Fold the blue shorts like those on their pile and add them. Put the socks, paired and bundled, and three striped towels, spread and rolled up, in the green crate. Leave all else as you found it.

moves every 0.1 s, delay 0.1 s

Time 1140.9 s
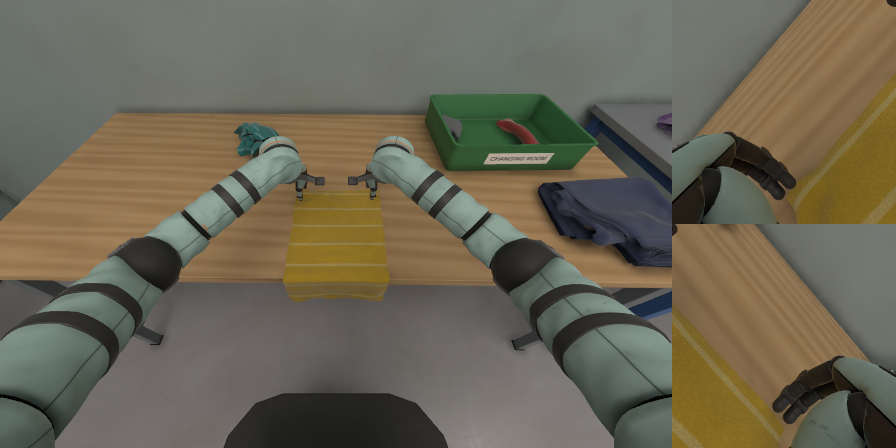C552 R523623378501600500497500600034t513516604i518562605m503563605e571586297 L475624378500600499496499400034t512484604i518438606m503437605e427585297 E500543

R502505500 L500504500
R503512501500500501500 L500510501501500499500
R502514501 L501512502
R502512501 L501511502
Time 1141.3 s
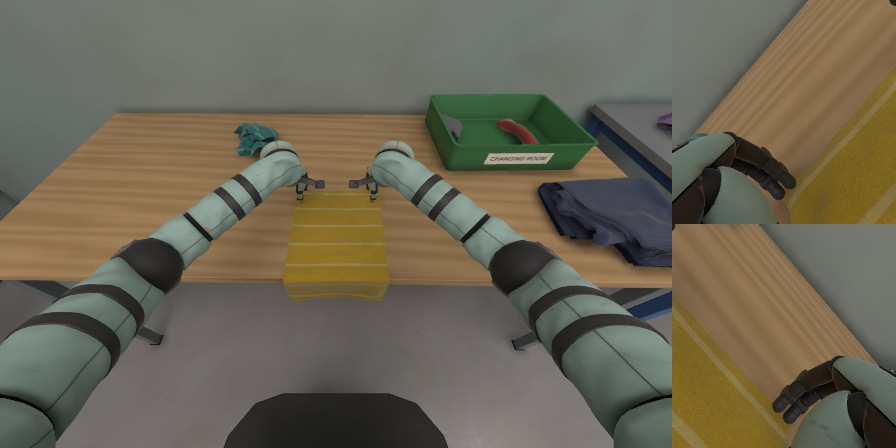C552 R523627379500600500497500600034t513516604i518562605m503563605e570587296 L475627379500600500496500400034t512484604i518438606m503437605e427586297 E500543

R502506500 L500506500
hold
hold
hold
L500499499
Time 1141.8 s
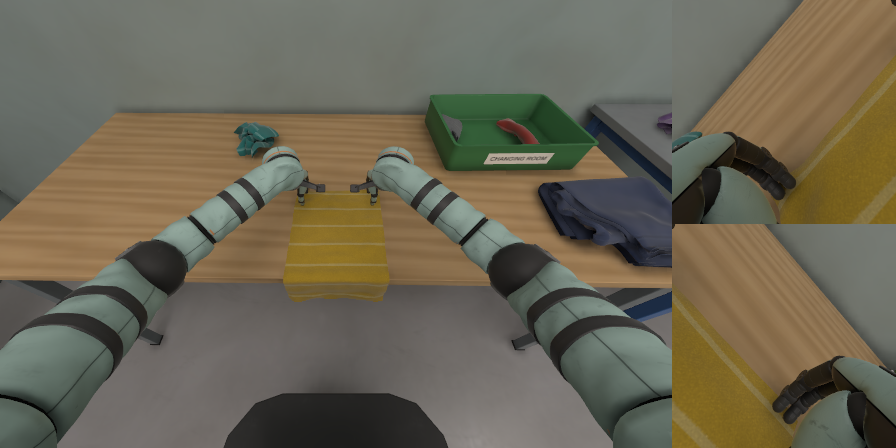C552 R524630379500600500497500600034t513516604i518562605m503563605e570588296 L475630380500600500496500400034t512484604i518438606m503437605e428587297 E500543

hold
R499500499 L500500499
R499504499 L500502498
R500506499 L500503498
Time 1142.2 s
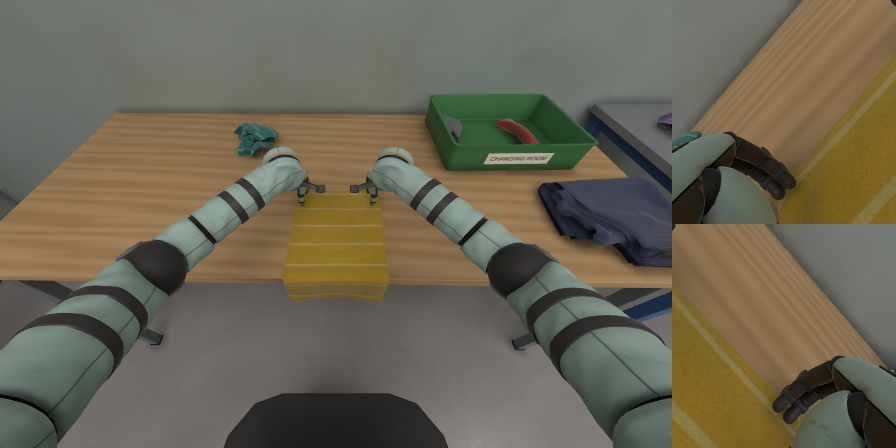C552 R524631379500600500497500600034t513516604i518562605m503563605e570588296 L475631380500600500496500400034t512484604i518438606m503437605e429587297 E500543

R500506499 L500503499
R500505499 L500501499500500501500
hold
R500503498t500500501i500500501
